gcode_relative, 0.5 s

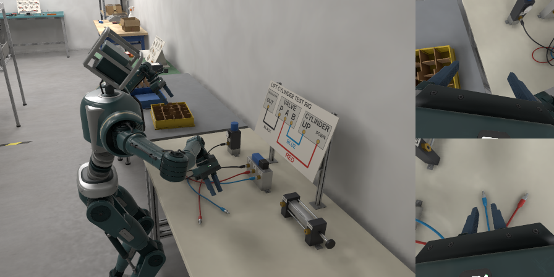R 375 -374 82, 25 -52 -82, -90 -44 0, 28. L 370 359 233, 52 -28 -80, -48 -88 -1, 110. Base. Camera -82 -1496 907, 31 84 -44, 94 -34 1

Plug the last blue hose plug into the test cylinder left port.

T1 G91 G1 X15.6 Y-27.8 Z-52.4 A-0.1 B0.1 C-3.3 S28.2
